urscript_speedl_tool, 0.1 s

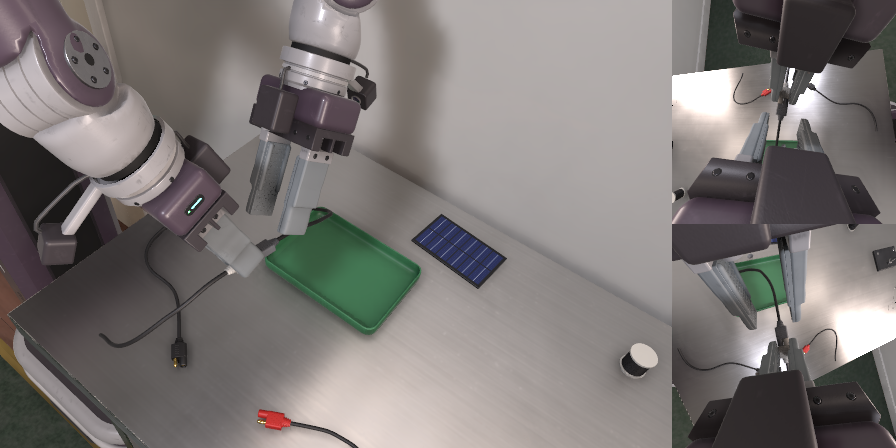R -61 417 318, 49 87 6, 65 -31 -70, 16. L -27 405 362, -22 81 -55, -65 30 70, 42. Camera 1427, 6 76 65, 100 -7 0

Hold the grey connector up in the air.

speedl(in_tool([0.000, 0.000, 0.000, 0.00, 0.00, 0.00]), a=5) # right
rq_move(254) # right
speedl(in_tool([-0.005, -0.013, 0.032, 0.02, -0.05, 0.03]), a=5) # left
rq_move(142) # left
